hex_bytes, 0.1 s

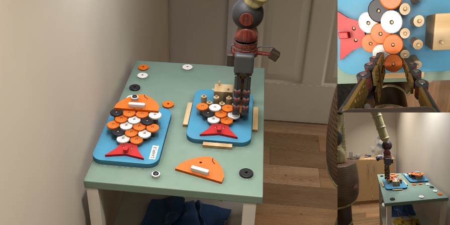R 194 829 1312, 0 100 0, 15 0 99, 34. Base. Camera 1669, -1 55 84, 100 2 0

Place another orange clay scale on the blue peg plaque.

8017FB800800800800A0E800800800
